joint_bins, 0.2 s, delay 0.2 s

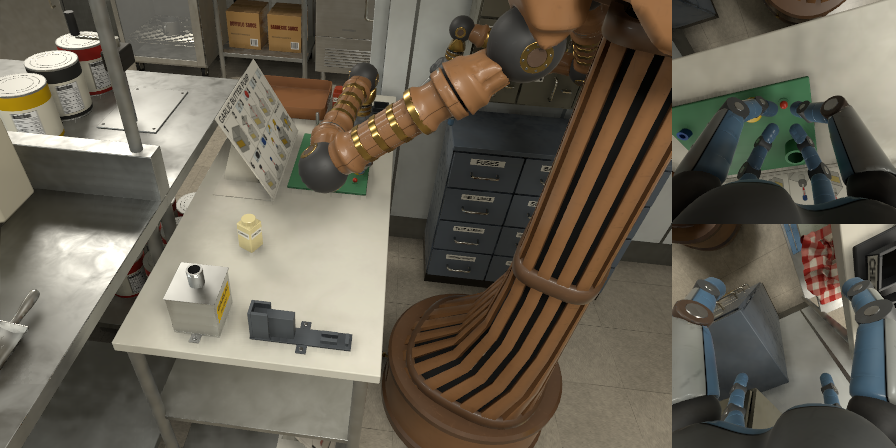R joints -73 -48 77 122 47 -97 58, 459 -489 98, 10 1 -100, 73 -68 7, 195, tips 0 -110 179, 109 0 179, 0 109 179, -109 0 179. L joints 33 50 -97 110 50 -98 44, 521 1 78, 0 1 -100, -85 53 0, 32, tips 0 26 179, 26 0 179, 0 -25 179, -26 0 179. Torso joints 447. Base. Camera -80 1126 926, 39 -65 -65, -84 -54 4

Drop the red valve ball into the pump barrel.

128 128 128 128 128 128 128 255 128 128 128 128 128 128 128 128 128 128 128 128 130 125 125 122 126 133 123 41 128 128 128 128 128 128 128 128 128 128 128 128 128 128 128 128
